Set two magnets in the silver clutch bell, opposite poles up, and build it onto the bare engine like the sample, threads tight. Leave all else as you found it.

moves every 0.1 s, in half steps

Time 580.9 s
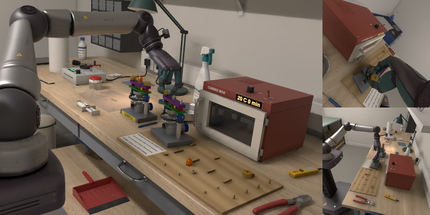C518 R512580521501600500575500434017t514527625i524559625m506560626r490543556l478541551e412532490

R498500493500602500500
R498500493500584500500
R498498496500556503500
R498498496500532503500t501508498i499497499
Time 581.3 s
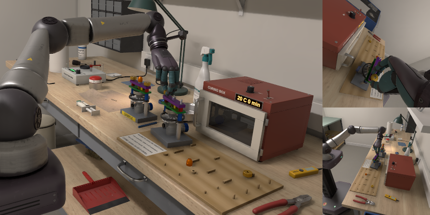C518 R512580521501600499540499408017t514527625i524559625m506560626r490543556l478541551e425539495

Rt500503500i500499500m500498500
Rt500499500i500501500m500501500
Rt500497500i500503500m500503500
Rt500495500i500505500m500505500
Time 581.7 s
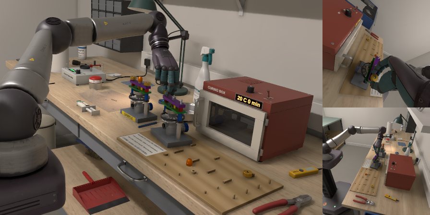C518 R512580521501600500537499407021t514525625i524560625m506562626r490543556l478541551e427539495

Rt500495500i500510500m500508500r500500503l500499502
Rt501499500i500507500r500499504l500498505
Rt501502500m500503499r500498507l500499504
Rr500499504
